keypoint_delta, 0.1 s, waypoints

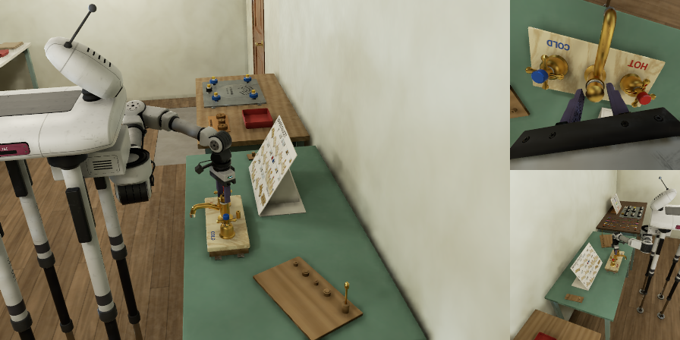R -141 882 1453, 0 100 0, -55 0 83, 41. Base. Camera 1027, -1 47 88, 100 3 0

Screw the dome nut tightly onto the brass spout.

R500500500521499521482499479 B500500500
